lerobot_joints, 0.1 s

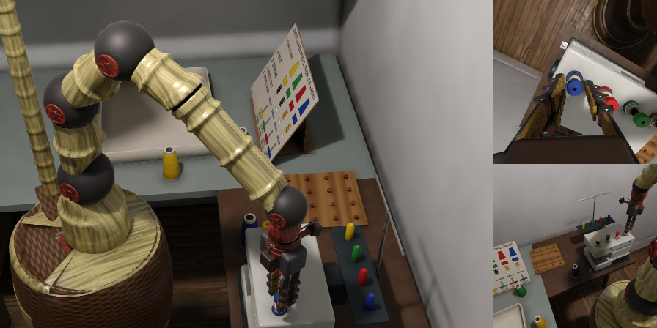R joints 55 2 30 100 0 49 115, 316 -405 273, 0 1 -100, -17 99 1, 32. Torso joints 253. Base. Camera -168 -1185 1521, 33 65 -69, 89 -46 0
{"j1.pos": 55.0, "j2.pos": 1.7, "j3.pos": 30.3, "j4.pos": 99.8, "j5.pos": 0.4, "j6.pos": 48.9, "j7.pos": 114.9, "grip.pos": 24, "t1.pos": 253.4, "forward.pos": 0.0, "left.pos": 0.0, "turn_left.pos": 0.0}

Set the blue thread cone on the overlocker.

{"j1.pos": 54.8, "j2.pos": -0.2, "j3.pos": 28.8, "j4.pos": 100.0, "j5.pos": 0.6, "j6.pos": 51.6, "j7.pos": 114.0, "grip.pos": 40, "t1.pos": 253.5, "forward.pos": 0.1, "left.pos": 0.0, "turn_left.pos": 0.0}
